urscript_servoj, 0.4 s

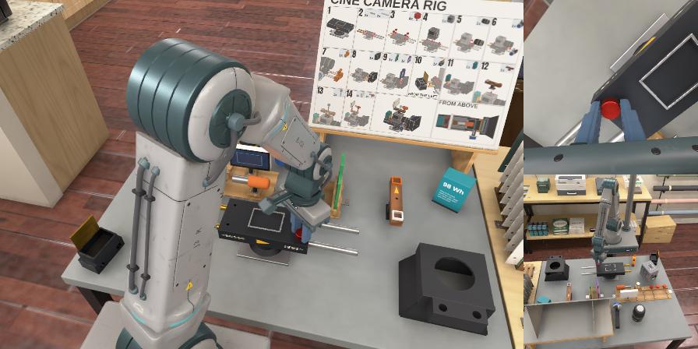R joints 29 13 6 130 -2 37 -162, 392 -151 112, 0 0 -100, 65 76 0, 24. Torso joints 580. Base. Camera -112 -196 795, 68 18 -71, 23 -97 -2
servoj([0.5113, 0.2281, 0.0961, 2.2647, -0.0419, 0.6506, -2.8192])
rq_move(200)
set_torso([0.580])
set_base([0.000, 0.000, 0.0000])

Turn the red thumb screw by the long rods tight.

servoj([0.4906, 0.2283, 0.0774, 2.2641, -0.0355, 0.6513, -2.7149])
rq_move(255)
set_base([0.000, 0.000, -0.0001])
